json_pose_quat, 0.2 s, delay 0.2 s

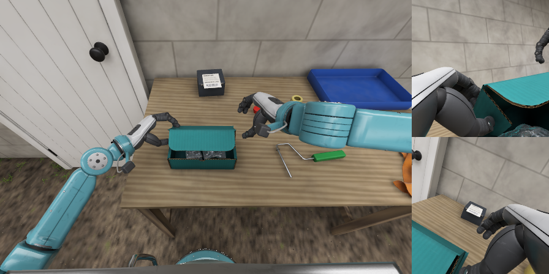R 461 -114 192, 21 36 -91, 98 0 22, 64, tips 15 7 124, 21 86 125, 4 86 125. L 485 92 118, 25 -76 -60, -84 15 -53, 28, tips 16 -28 122, 21 -70 124, 4 -72 124. Base. Head -1 53. Camera 134 -2 558, 60 -1 -80, -2 -100 0
{"right": {"position": [0.461, -0.114, 0.192], "rotation": [0.049, -0.677, -0.705, -0.204], "gripper": 0.064, "thumb": [0.015, 0.007, 0.124], "index": [0.021, 0.086, 0.125], "middle": [0.004, 0.086, 0.125]}, "left": {"position": [0.485, 0.092, 0.118], "rotation": [0.117, 0.491, -0.748, 0.431], "gripper": 0.028, "thumb": [0.016, -0.028, 0.122], "index": [0.021, -0.070, 0.124], "middle": [0.004, -0.072, 0.124]}, "base": [0.000, 0.000, 0.000], "head": [-0.019, 0.924]}

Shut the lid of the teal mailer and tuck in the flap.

{"right": {"position": [0.455, -0.051, 0.198], "rotation": [0.051, -0.716, -0.695, -0.034], "gripper": 0.069, "thumb": [0.015, 0.005, 0.124], "index": [0.021, 0.089, 0.125], "middle": [0.004, 0.089, 0.125]}, "left": {"position": [0.485, 0.092, 0.117], "rotation": [0.118, 0.491, -0.748, 0.431], "gripper": 0.013, "thumb": [0.016, -0.030, 0.122], "index": [0.020, -0.065, 0.124], "middle": [0.004, -0.071, 0.125]}, "head": [-0.016, 0.924]}
